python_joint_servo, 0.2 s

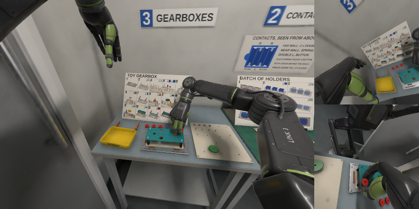R joints 108 57 -109 75 136 -97 -100, 443 -330 60, -2 -2 -100, -48 88 0, 27, tips 15 25 124, 24 68 126, 6 67 125, -10 42 57, -22 41 52. L joints 128 -8 -71 38 86 -95 30, 516 -80 387, -1 0 -100, -94 33 1, 96, tips 15 12 123, 21 -106 124, 4 -106 125, -13 -107 122, -28 -104 102. Torso joints 259. Base. Camera 105 -41 445, 79 -37 -50, -42 -91 0
right.servo_j([1.886, 0.989, -1.910, 1.312, 2.379, -1.696, -1.739])
right.gripper.move(0.027)
right.move_thumb(0.015, 0.025, 0.124)
right.move_index(0.024, 0.068, 0.126)
right.move_middle(0.006, 0.067, 0.125)
right.move_ring(-0.010, 0.042, 0.057)
right.move_little(-0.022, 0.041, 0.052)
left.servo_j([2.239, -0.133, -1.246, 0.665, 1.494, -1.664, 0.527])
left.gripper.move(0.096)
left.move_thumb(0.015, 0.012, 0.123)
left.move_index(0.021, -0.106, 0.124)
left.move_middle(0.004, -0.106, 0.125)
left.move_ring(-0.013, -0.107, 0.122)
left.move_little(-0.028, -0.104, 0.102)
torso.move(0.259)
base.move(0.000, 0.000, 0.000)

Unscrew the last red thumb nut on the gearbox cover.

right.servo_j([1.950, 1.146, -1.938, 1.494, 2.347, -1.420, -1.338])
right.gripper.move(0.030)
right.move_thumb(0.015, 0.024, 0.124)
right.move_index(0.024, 0.070, 0.126)
right.move_middle(0.006, 0.069, 0.125)
right.move_ring(-0.010, 0.041, 0.062)
right.move_little(-0.022, 0.040, 0.057)
left.servo_j([2.238, -0.131, -1.246, 0.668, 1.494, -1.664, 0.528])
